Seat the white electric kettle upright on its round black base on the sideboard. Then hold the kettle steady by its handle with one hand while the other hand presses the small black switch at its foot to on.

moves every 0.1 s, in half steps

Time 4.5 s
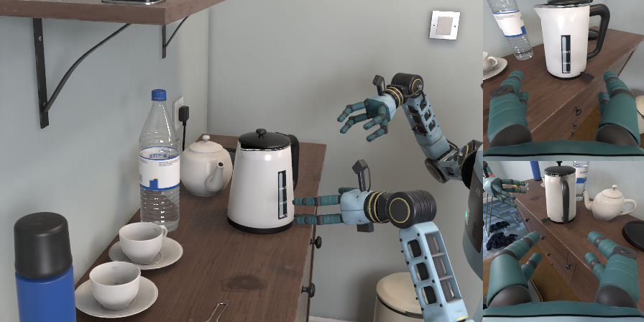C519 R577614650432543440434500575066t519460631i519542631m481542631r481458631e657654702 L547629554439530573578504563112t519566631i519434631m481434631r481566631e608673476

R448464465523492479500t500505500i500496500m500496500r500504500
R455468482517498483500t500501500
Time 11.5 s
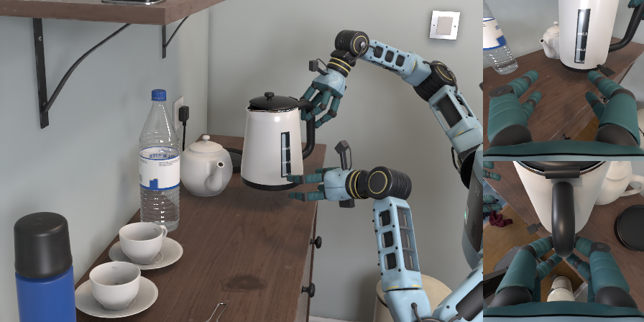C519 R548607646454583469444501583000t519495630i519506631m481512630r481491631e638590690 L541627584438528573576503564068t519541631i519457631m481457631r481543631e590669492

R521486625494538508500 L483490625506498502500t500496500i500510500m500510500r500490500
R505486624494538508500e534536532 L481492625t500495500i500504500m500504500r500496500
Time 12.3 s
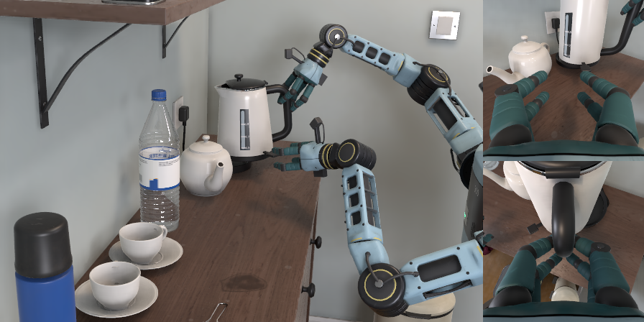C519 R533608685447584486480503598000t519495630i519506631m481512630r481491631e635593690 L531627628436525572575501566048t519532631i519468631m481468631r481532631e578662528

R415504564501520512500 L464514614
R431514552501518512500 L462520610504498502500
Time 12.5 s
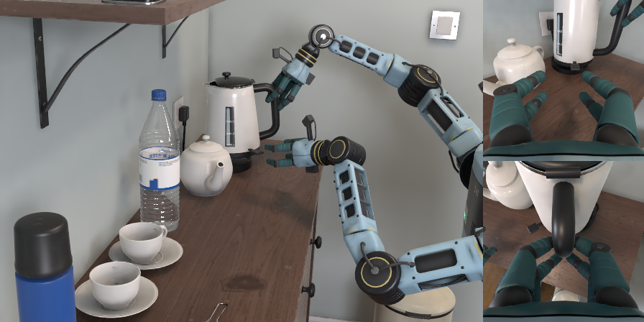C519 R525609691446583490485503599000t519495630i519506631m481512630r481491631e627592686 L527628638436524573575500566052t519534631i519466631m481466631r481534631e578660536

R456524532t498521487i501465472m501464476r501537473 L461526600504498502500e504462568
R477526517 L462528584e501458554
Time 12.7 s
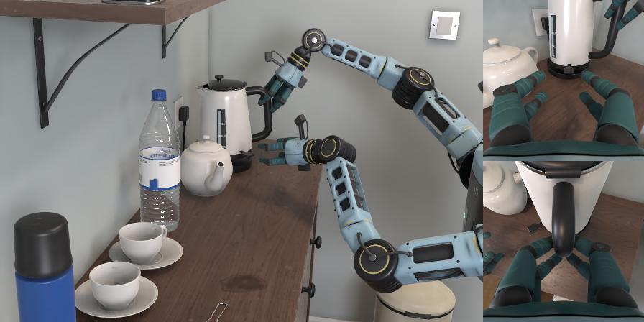C519 R521613694445583492489502599000t519495630i519506631m481512630r481491631e622594683 L523631647435524572574500567052t519534631i519466631m481466631r481534631e579657542

R492514504 L465528562e500462540
R500500498 L472524545e500468530
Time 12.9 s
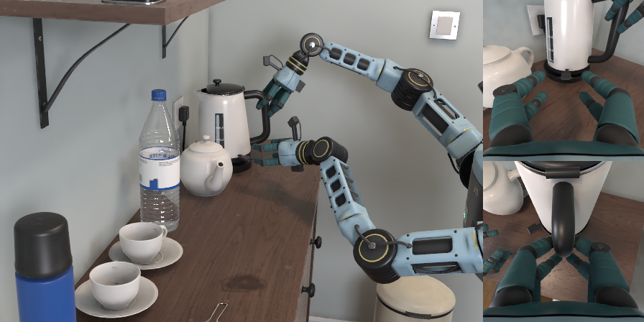C519 R520615695445583492489502599000t519495630i519506631m481512630r481491631e622595684 L520634653435523572574500567052t519534631i519466631m481466631r481534631e578653546

R502490496 L483514523e501480518
R502488496499500514500 Le500488508
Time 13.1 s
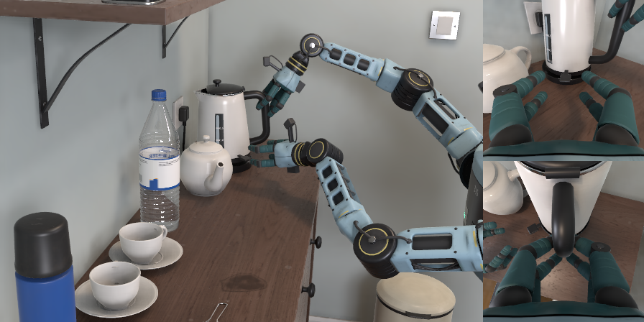C519 R520615695445583492489502599000t519495630i519506631m481512630r481491631e622595684 L518635655435523572574500567052t519534631i519466631m481466631r481534631e579651548

R502488496499502516500
R504488498499502516500
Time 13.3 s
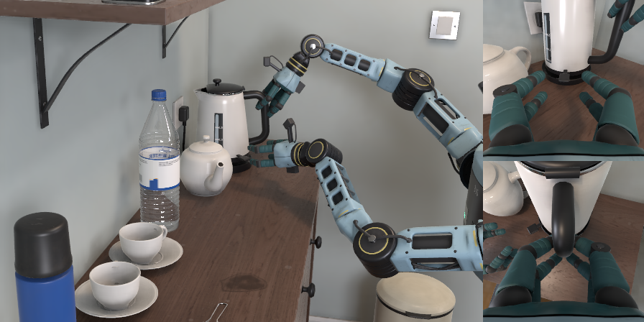C519 R520615695443582493490502599000t519495630i519506631m481512630r481491631e623595685 L518635655435523572574500567052t519534631i519466631m481466631r481534631e578651548

hold
R504488498
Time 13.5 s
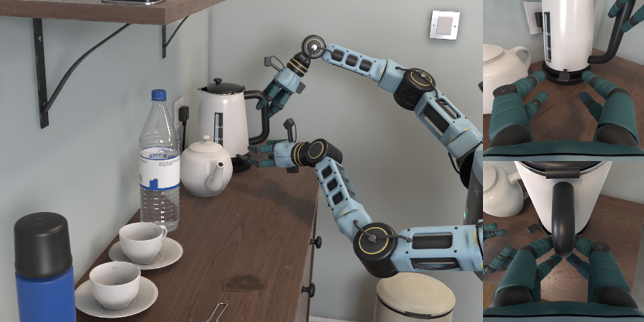C519 R520615695443582493490502599000t519495630i519506631m481512630r481491631e624595685 L518635656435523572574500567052t519534631i519466631m481466631r481534631e578651548

hold
R502488496499498512500
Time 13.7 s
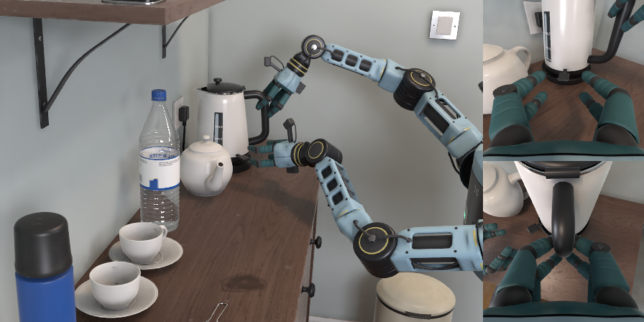C519 R520615695443582493490502599000t519495630i519506631m481512630r481491631e624595685 L518635655435523572574500567052t519534631i519466631m481466631r481534631e578651548

L504496494
L506494494
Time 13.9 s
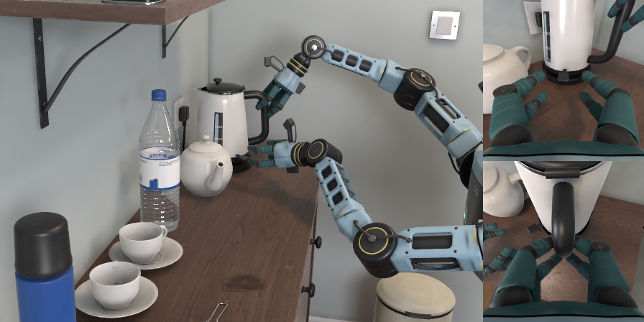C519 R520615695442581492489502599000t519495630i519506631m481512630r481491631e624595686 L518635655435523572574500567052t519534631i519466631m481466631r481534631e578651548

R504486498499500512500 L506494494
hold
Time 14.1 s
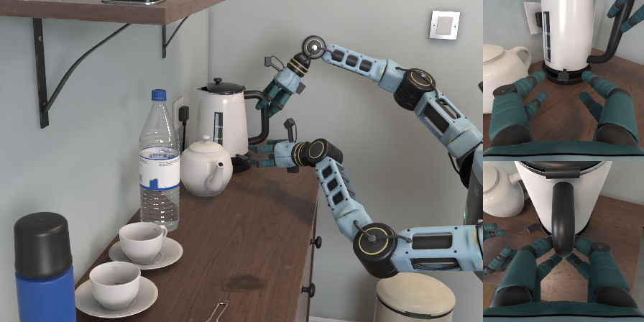C519 R520615695442581492489502599000t519495630i519506631m481512630r481491631e624595686 L518635655435523572574500567052t519534631i519466631m481466631r481534631e578651548

Ri501465471m501465476r501537472
hold
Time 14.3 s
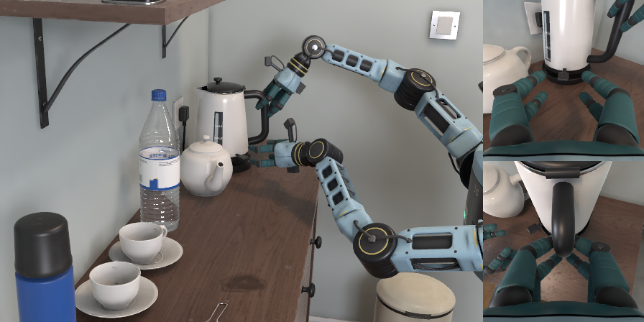C519 R520615695442581492489502599000t519495630i519506631m481512630r481491631e624595686 L518635655435523572574500567052t519534631i519466631m481466631r481534631e578651548

hold
R506498498499500512500i501465472m501464477r501537473
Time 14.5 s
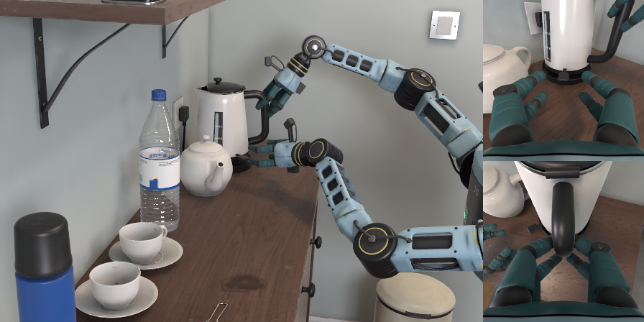C519 R520615695442581492489502599000t519495630i519506631m481512630r481491630e624595686 L518635655435523572574500567052t519534631i519466631m481466631r481534631e578651548

R506508498i501465472m501464477r501537473
R506514498i501465472m501465477r501537473 L504496496
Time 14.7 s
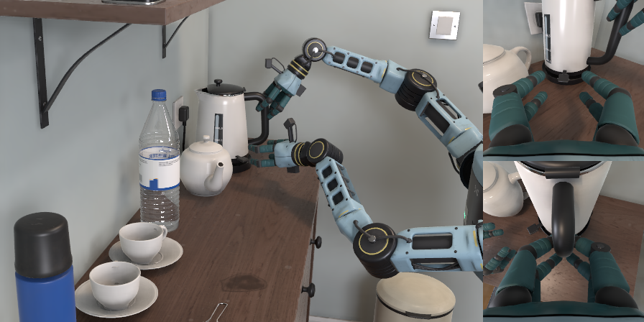C519 R520617695441580492489502599000t519495630i519506631m481512630r481491630e625596687 L518635655435523572574500567052t519534631i519466631m481466631r481534631e578651548

R504512498i501465472m501465477r501537473
R504504498498500504500i501465472m501465477r501537473
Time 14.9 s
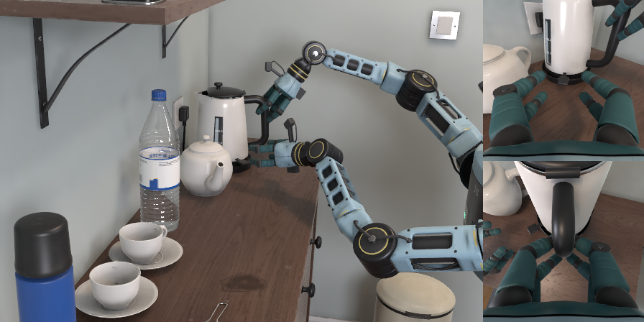C519 R520619695441580492489502599000t519495630i519506631m481512630r481491630e626596688 L518635655435523572574500567052t519534631i519466631m481466631r481534631e578651548

R504496498500500500500i501465472m501465477r501537473
R502494498500500500500i501465472m501464477r501537473
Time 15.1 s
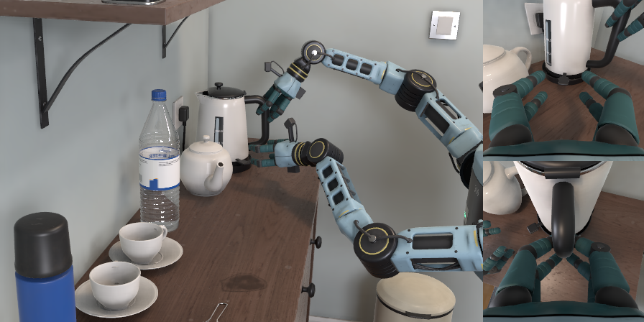C519 R520619695443582492489502599000t519495630i519506631m481512630r481491630e625596687 L519635655435523572574500567052t519534631i519466631m481466631r481534631e578651548

Ri501465472m501464477r501537473
Ri501465472m501465477r501537473
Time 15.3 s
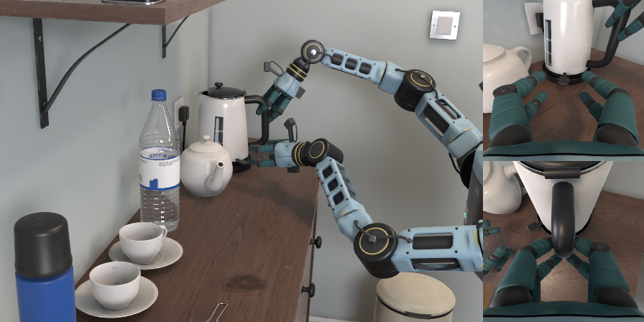C519 R520619695444582492490502599000t519495630i519506631m481512630r481491630e624596687 L519635655435523572574500567052t519534631i519466631m481466631r481534631e578651548

Ri501465472m501465477r501537473
Ri501465472m501465477r501537473
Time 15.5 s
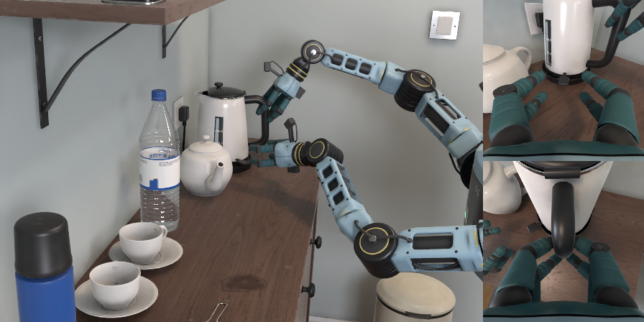C519 R520619695443582492490502599000t519495630i519506631m481512630r481491630e624596687 L519635655435523572574500567052t519534631i519466631m481466631r481534631e578651548

Ri501465472m501465477r501537473
Rt499520487i501465472m501465477r501537473 Lt500489503i500502503m500502503r500498503
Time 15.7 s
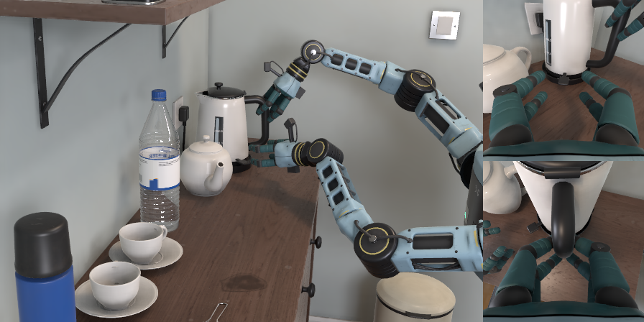C519 R520619695443582492490502599000t519495630i519506631m481512630r481491630e624596687 L519635655435523572574500567052t519534631i519466631m481466631r481534631e578651548

Ri501465472m501465477r501537473 Lt500470504i500510506m500510506r500490506
Ri501465472m501465477r501537473 Lt500452497i500519508m500519508r500482508
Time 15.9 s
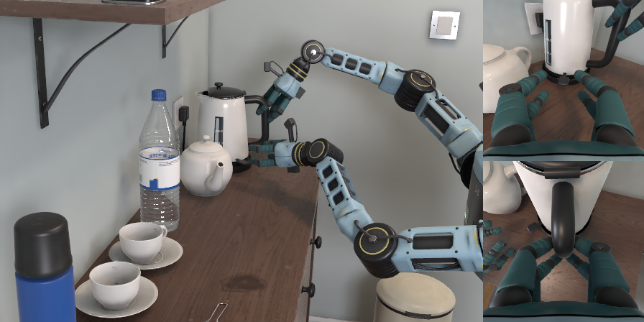C519 R520619695443582492490502599000t519495630i519506631m481512630r481491630e624596687 L519635655435523572574500567030t519516635i519470635m481470635r481530635e578651548

Ri501465472m501465477r501537473 Lt500442484i500519506m500519506r500481506
Ri501465472m501465477r501537473 Lt500457482i500516503m500516503r500484503
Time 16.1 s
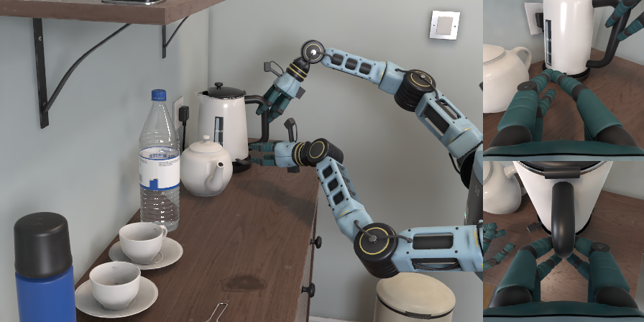C519 R520619695443582492490502599000t519495630i519506631m481512630r481491630e624596687 L519635655435523572574500567000t519484631i519475640m481482639r481519639e578651548

Ri500466472 Li500509501m500508501r500491501
Rt499519487 Lt500484488i500512500m500505500
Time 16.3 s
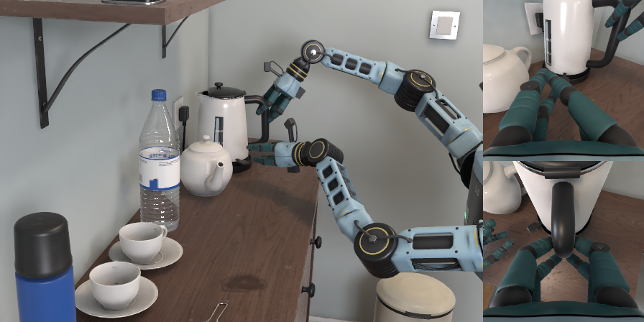C519 R520619695444582492490502599000t519495630i519506631m481512630r481491630e624596687 L519635655435523572574500567000t519480629i519469641m481487640r481513640e578651548

Ri500467472 Lt498492493i500515498m500503498r500497498
Rt499518487r500537472 Lt492500497i500524490m500503491r500497491
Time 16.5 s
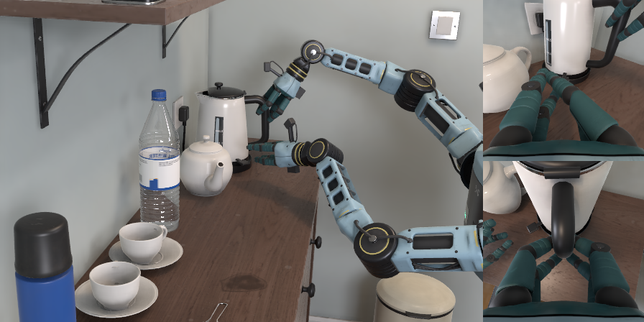C519 R520619695444582492490502599000t519495629i519506630m481512630r481491630e624596687 L519635655435523572574500567000t518481629i519471641m481489639r481511639e578651548

Rt499517487i500468472 Lt487514502i500519477m500500476r500499476
Ri500469472 Lt486519503i500513469m500499472r500501472
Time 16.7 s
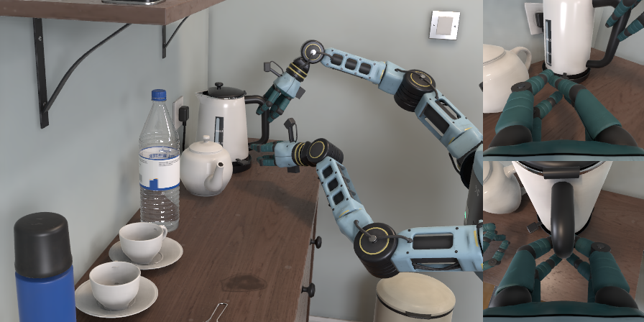C519 R520619695444582492490502599000t519495629i519505630m481512630r481491630e624596686 L519635655435523572574500567000t509488630i519481632m481491627r481509627e578651548

Rt499516488i500470473 Lt491514501i500508471m500499474r500501474
Ri500471474 Lt495509501m500497485r500504486
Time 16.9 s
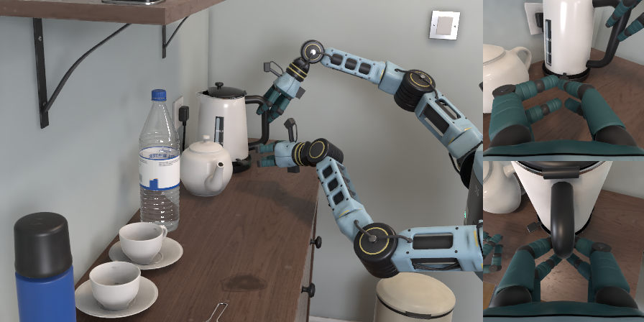C519 R520619695444583492490502599000t519495628i519505629m481512630r481491630e624596686 L519635655435523572574500567000t503499631i519486612m481490611r481510611e578651548

Rt499515489 Lt497503499i500498494m500497493
Ri500472475r500538472 Lt498502500i500499497m500497497r500503497
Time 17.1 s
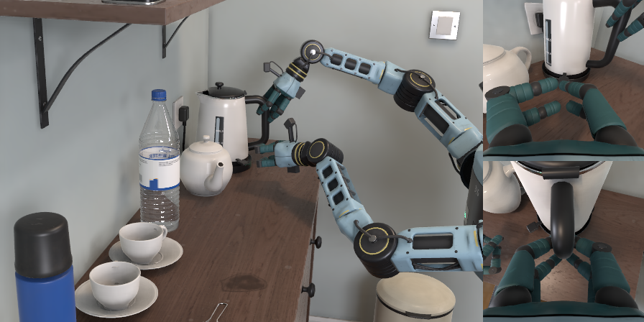C519 R520619695444583492490502599000t519495628i519505629m481512630r481491630e624596686 L519635655435523572574500567000t502501631i519485609m481488607r481512608e578651548

Ri500471475 L500498500t499500500i500501497r500501497
Rt499516490 L489504513e501482514
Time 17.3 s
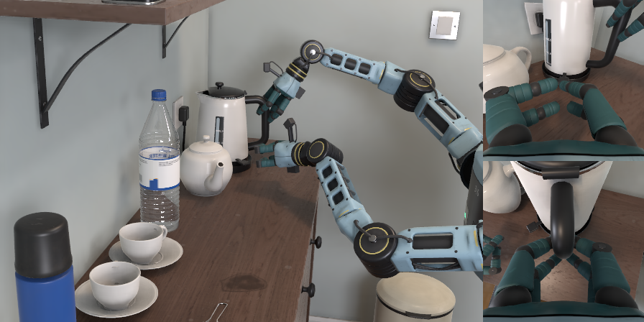C519 R520619695444583492490502599000t519495628i519505629m481512630r481491630e624596686 L518635655435523572574500567000t502501632i519486607m481487606r481512606e578651548

Rt499517490i500470476 L476510531t499499500m500500499e501460528
L463516548t499499500e508442544
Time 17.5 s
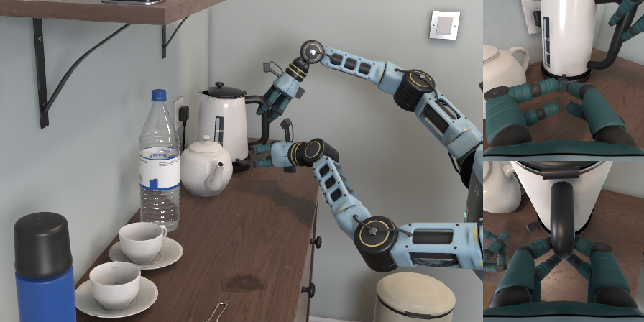C519 R520619695444583492490502599000t519495628i519505629m481512630r481491630e624596686 L516636659435523572574500567000t502500632i519487606m481487606r481512605e578648550

Rt499518490i500469476 L457522552i500501499e517434559
L462532544t499499501e525444557
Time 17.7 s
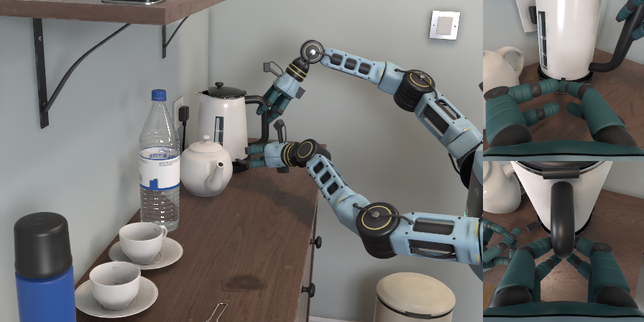C519 R520619695444583492490502599000t519495628i519505629m481512630r481491630e624596686 L511639664435523573575500567000t502500632i519487606m481488605r481512605e579642555

L472542531e525458551
Ri500468475r500538471 L485544515e520480533
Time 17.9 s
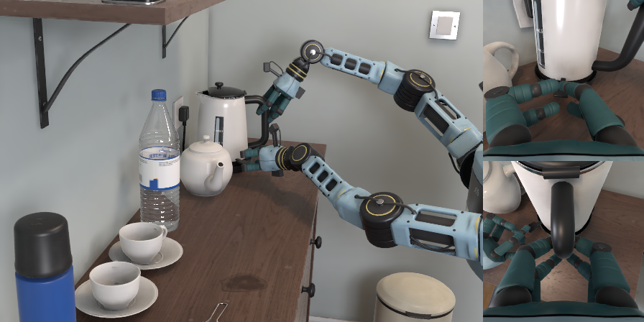C519 R520619695444583492490502599000t519495628i519505629m481512630r481491630e624596686 L509643667435523573574500567000t501500633i519487605m481488605r481512605e581638559

Rm500464476 L494536504
Rt499518489i500467475 L500522496
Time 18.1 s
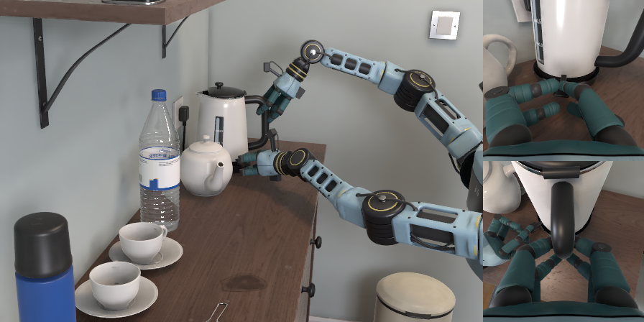C519 R520619695444583492490502599000t519495629i519505629m481512630r481491630e624596686 L508646668435522572574500567000t501499633i519487605m481488605r481512605e583637561

Rt499519489i501467475m501464476r501538471 L504508496t500499499
Ri501467475m501464476r501538471 L506484496t500500499
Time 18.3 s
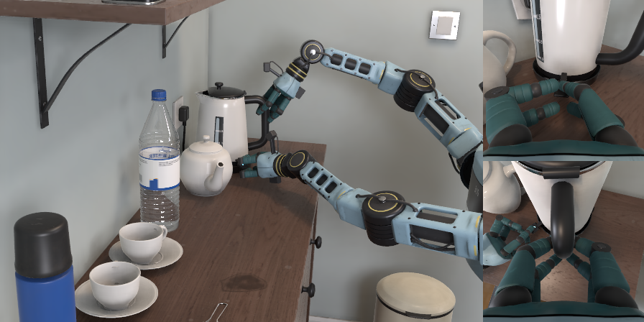C519 R520619695444583492490502599000t519495629i519505630m481512630r481491630e624596686 L508647668435523572574500567000t501499632i519487605m481488605r481512605e583638561

Ri501467474m501464476r501538471 L506466494t500502500e494470500
Rt499519489i501467474m501464476r501538471 L515448485t500501500e481464475
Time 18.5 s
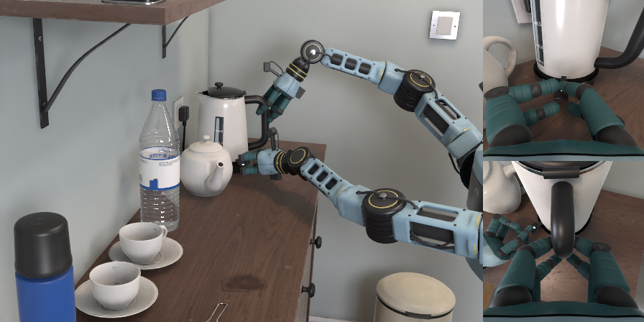C519 R520619695444582492490502599000t519495629i519505630m481512630r481491630e624596686 L509644668435522573574500567000t501500632i519487605m481488605r481512605e582636561

Ri501467474m501464476r501538471 L526440471
Ri501467474m501464476r501538471 L541440452
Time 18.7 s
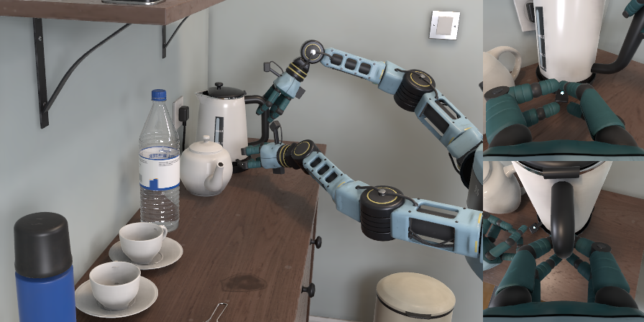C519 R520619695444582492489502599000t519495629i519505630m481512630r481491630e624596686 L511639665435523572574500567000t501500632i519487605m481488605r481512605e580633557

Ri501467474m501464476r501538471 L553446439
Ri501467474m501464476r501538471 L562448429
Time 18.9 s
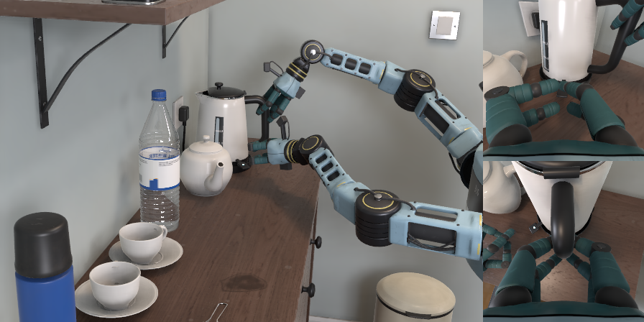C519 R520619695444582492489502599000t519495629i519505630m481512630r481491630e624596686 L515634660435522572574500567000t501500632i519487605m481488605r481512605e576633549

Ri501467474m501464476r501538471 L564450427
Ri501467474m501464476r501538470 L562452431
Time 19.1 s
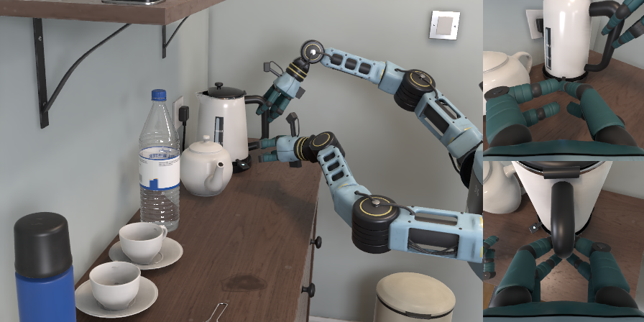C519 R520619695444582492489502599000t519495629i519505630m481512630r481491630e624596686 L521630653435522572574500567000t501500632i519487605m481488605r481512605e573633541

Ri501467474m501464476r501538470 L557456435
Ri501467474m501464476r501538470 L551462445
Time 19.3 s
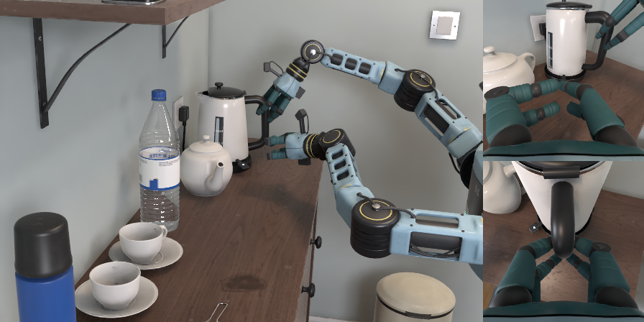C519 R520619695444582492489502599000t519495629i519505630m481512630r481491630e624596686 L526626648435522572574500567000t501500632i519487605m481488605r481512605e571632535

Ri501467474m501464476r501538470 L540468454
Ri501467474m501464476r501538470 L528478471
